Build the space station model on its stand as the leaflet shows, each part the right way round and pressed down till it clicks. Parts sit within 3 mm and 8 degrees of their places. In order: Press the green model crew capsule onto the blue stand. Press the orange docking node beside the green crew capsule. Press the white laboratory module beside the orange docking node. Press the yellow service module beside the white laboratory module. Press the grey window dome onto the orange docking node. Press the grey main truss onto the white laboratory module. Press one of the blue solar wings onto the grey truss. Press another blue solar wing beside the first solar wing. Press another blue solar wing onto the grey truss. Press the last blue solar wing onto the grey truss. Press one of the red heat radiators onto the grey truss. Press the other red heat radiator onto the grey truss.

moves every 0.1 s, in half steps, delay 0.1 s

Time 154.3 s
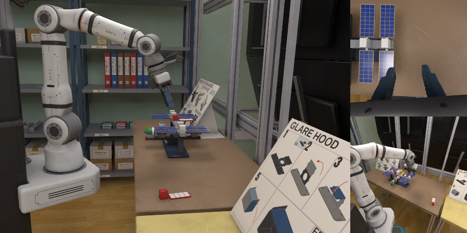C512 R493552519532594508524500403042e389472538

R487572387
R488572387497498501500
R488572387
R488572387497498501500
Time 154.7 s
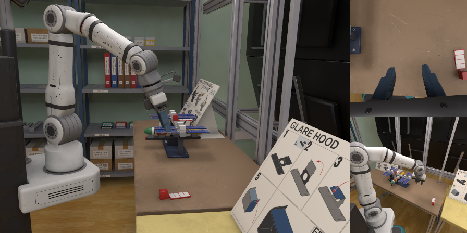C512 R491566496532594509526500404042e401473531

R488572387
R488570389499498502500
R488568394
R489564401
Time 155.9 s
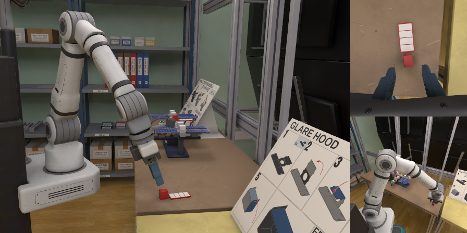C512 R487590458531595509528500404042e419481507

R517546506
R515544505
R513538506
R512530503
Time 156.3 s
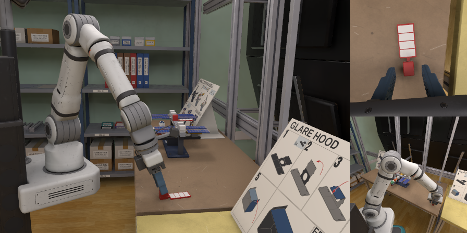C512 R490600459531595509529500404042e424484504

R505518503
hold
hold
hold
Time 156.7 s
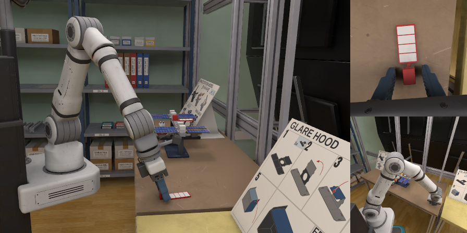C512 R492603459531595509529500404042e425485503

R500500500502500501460
R500500500502500501460
R500500500500500500460
hold
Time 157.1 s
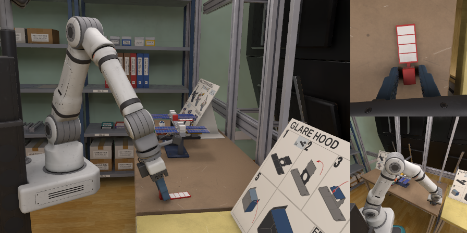C512 R492603459531595510529501404023e425485502

hold
hold
hold
hold
R500472500
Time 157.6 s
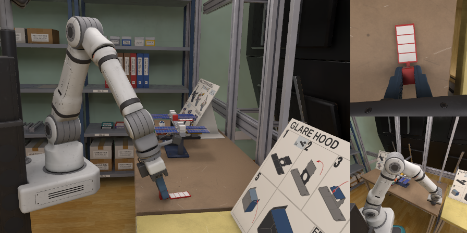C512 R491603459531595510529500404017e425485502

R500442504
R502418523
R507414550500502500500
R510424583500504500500
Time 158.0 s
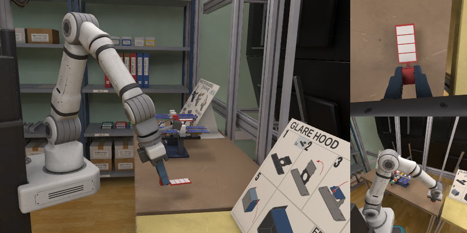C512 R492588464531595509528500404017e418480511

R512438608500504500500
R513446618500504500500
R514448621502504501500
R513450622503504499500
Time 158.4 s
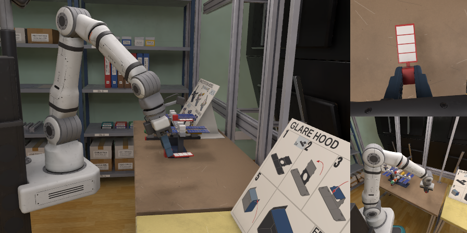C512 R495576488531595507525499403017e408474526

R514454625503506499500
R513460627
R515464628502504501500
R516470630502506501500
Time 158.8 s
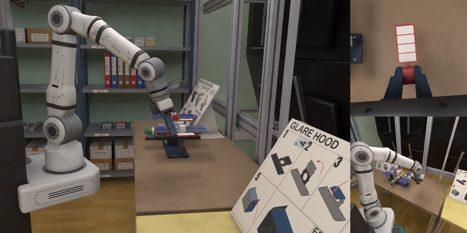C512 R497567514531595506521500402017e399472535

R516476630501506498500
R515482632503504499500
R515486632503504499500
R516490635503506499500
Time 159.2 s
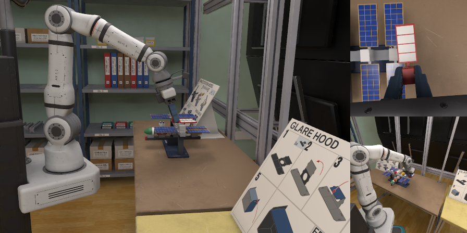C512 R500563541531595505517499402017e396472537

R515494632
R513510618502504501500
R511528599502504501500
R509544563
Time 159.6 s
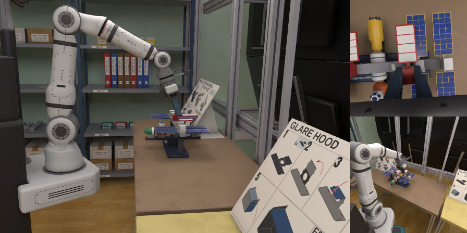C512 R503564563531595504514499401017e400472539

R504548524
R501532503
hold
hold
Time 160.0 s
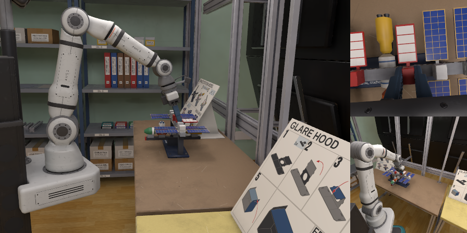C512 R503571569531595504513500401017e406473542

R500500500
hold
R496504503
R496508505502500501500
R498508504
R502506501
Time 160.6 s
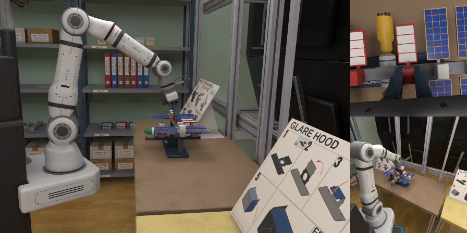C512 R503572569531595505513501401017e406473542

R503504499
R503504499
R500506500
R497508501
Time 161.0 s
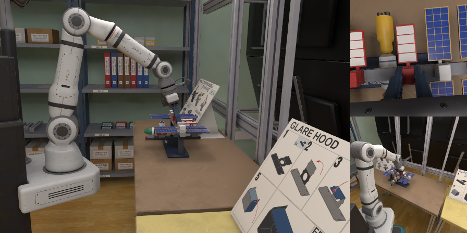C512 R503573569531595505513501401017e407473542

R500512500
R500510500
hold
hold
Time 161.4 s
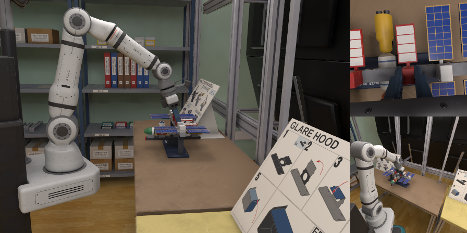C512 R503574569531595505513501401017e407474542

R500512500
R500518500
R500522500
R500526500
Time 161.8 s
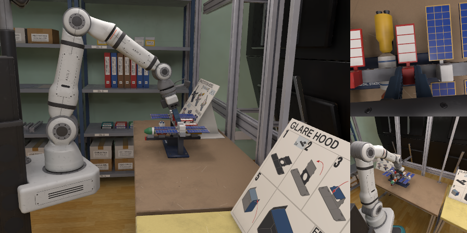C512 R503575569532595505513501401017e408474543

R500528500
hold
R500520500
R500512500
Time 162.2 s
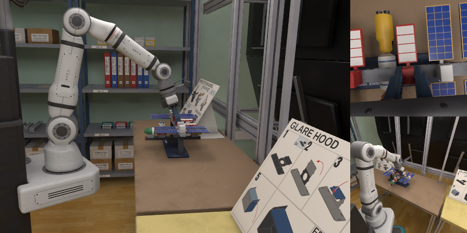C512 R503575569532595505513501401017e408474543

R500504500
R500498500
R500496500
R500494500
hold
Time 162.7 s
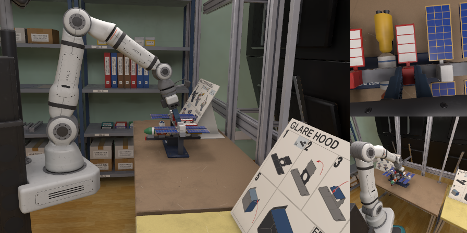C512 R503575569531595505513500401017e407474542

hold
R500496500
R500500500500500500517
hold
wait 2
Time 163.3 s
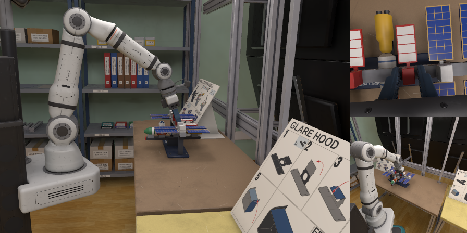C512 R503575569531595505514500401034e407474543

hold
hold
R494480499
R486456497
R479432497
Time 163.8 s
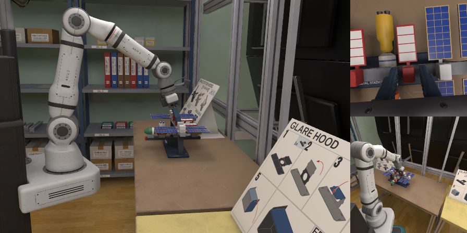C512 R502570569531595505513500401034e404473542

R479418497500500500536
R484410497
R488410497
R494428499
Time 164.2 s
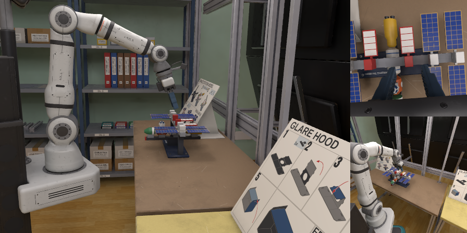C512 R498552569532595505514501401049e395472538

R496452500
R498476499
hold
hold
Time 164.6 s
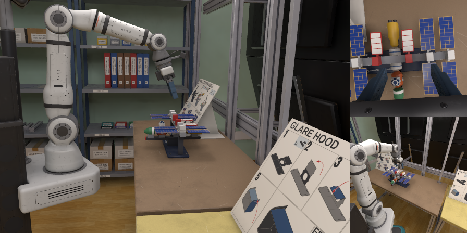C512 R498546569531595505514501401070e393472538

hold
hold
hold
hold
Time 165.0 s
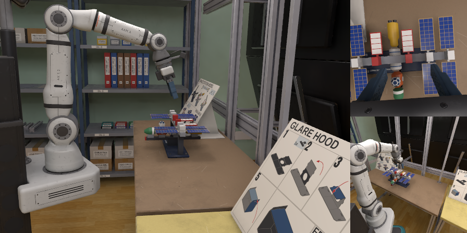C512 R498546569531595505514501401070e393472538

hold
hold
hold
hold
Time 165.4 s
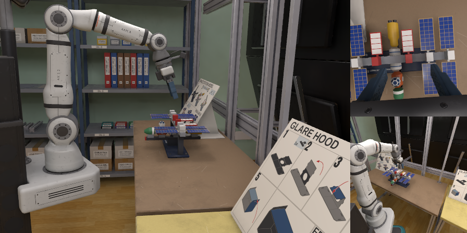C512 R498546569531595505514501401070e393472538

done
